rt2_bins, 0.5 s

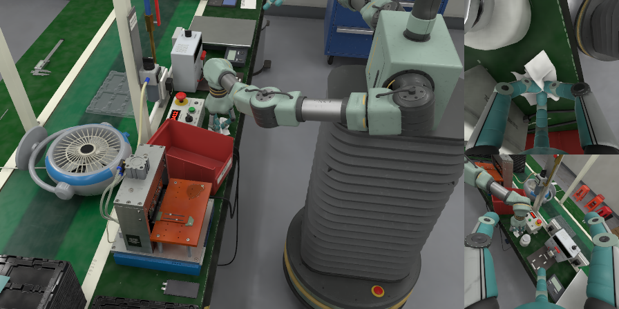R 446 -297 406, 67 57 -48, 60 -79 -9, 142, tips 0 -82 147, 71 41 147, -71 41 147. L 566 -76 9, 0 0 -100, -99 -11 0, 1, tips 0 9 141, 8 -4 139, -7 -4 139. Camera 363 1104 1061, 9 -70 -71, -99 -14 1

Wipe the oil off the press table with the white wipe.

0 127 128 128 128 128 128 0 128 128 128 128 128 128 128 128 128 127 128 125 128 128 128 254 128 123 128 124 131 126 132 131 126
